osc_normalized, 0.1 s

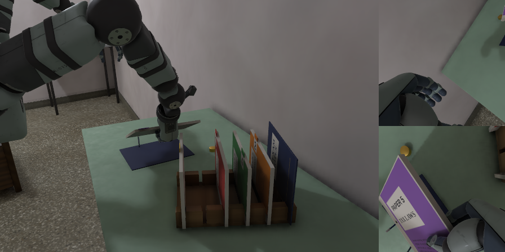R 496 -54 122, 2 95 -31, 8 -31 -95, 3, tips 13 30 105, 17 46 106, 4 46 105, -11 43 102. L 466 401 278, -1 1 -100, -96 26 1, 50, tips 13 -8 105, 18 -70 105, 3 -71 105, -10 -71 102. Base. Camera 171 -893 488, 41 83 -37, 89 -46 -4

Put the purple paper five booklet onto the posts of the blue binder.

[-0.002, 0.018, -0.005, 0.019, -0.003, 0.000, 1.00, 0.000, 0.000, 0.000, 0.000, 0.000, 0.000, 0.000, 0.000, 0.000, 0.000, 0.000, 0.000, 0.000, 0.000, 0.000, 0.000, 0.000, 0.000, -0.24, 0.000, 0.000, 0.000, 0.000, 0.000, 0.000, 0.000, 0.000, 0.000, 0.000, 0.000, 0.000, 0.000, 0.000, 0.000]
